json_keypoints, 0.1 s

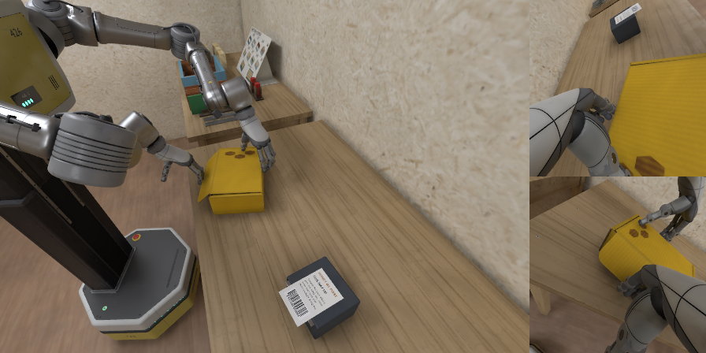R 416 10 52, -20 -3 -98, 97 15 -20, 104, tips 9 -10 133, 25 111 135, 6 112 136, -12 112 131. L 674 49 91, -15 14 -98, -70 69 20, 104, tips 9 10 133, 24 -113 134, 7 -112 135, -11 -113 132. Base. Camera 737 -632 614, -3 74 -67, 100 -1 -6
{"right": {"points": [439.6, 14.0, 169.8, 356.3, 1.2, 64.4, 476.1, 19.7, 39.9], "thumb": [8.8, -9.9, 133.1], "index": [24.8, 111.2, 135.3], "middle": [6.1, 111.7, 135.6], "ring": [-11.6, 111.9, 131.1]}, "left": {"points": [691.8, 32.4, 208.2, 631.2, 91.6, 103.0, 717.6, 6.7, 78.2], "thumb": [8.7, 10.4, 132.9], "index": [24.3, -113.0, 134.4], "middle": [6.7, -112.3, 135.5], "ring": [-11.1, -112.9, 131.8]}, "base": [0.0, 0.0, 0.000]}

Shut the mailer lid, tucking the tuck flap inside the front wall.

{"right": {"points": [430.6, 11.8, 152.5, 355.4, 0.7, 40.9, 476.8, 19.0, 25.8], "thumb": [9.2, -10.4, 132.6], "index": [24.9, 112.8, 134.6], "middle": [6.7, 113.3, 134.8], "ring": [-11.7, 113.0, 130.8]}, "left": {"points": [691.4, 32.0, 208.6, 630.9, 91.2, 103.4, 717.2, 6.1, 78.7], "thumb": [9.1, 10.2, 133.1], "index": [24.6, -112.4, 134.6], "middle": [6.7, -112.4, 135.5], "ring": [-11.0, -112.3, 131.8]}, "base": [0.1, 0.0, 0.000]}
